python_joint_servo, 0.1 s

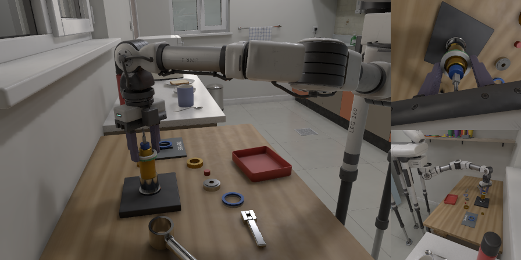R joints -17 105 95 66 74 92 -158, 846 -179 123, 0 0 -100, -94 -34 0, 51. Torso joints 611. Base. Camera 1010 450 413, -40 -85 -35, -89 44 -5
arm.servo_j([-0.297, 1.841, 1.656, 1.153, 1.290, 1.605, -2.766])
arm.gripper.move(0.051)
torso.move(0.611)
base.move(0.000, 0.000, 0.000)

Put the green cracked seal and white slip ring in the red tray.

arm.servo_j([-0.292, 1.869, 1.639, 1.133, 1.273, 1.637, -2.748])
arm.gripper.move(0.041)
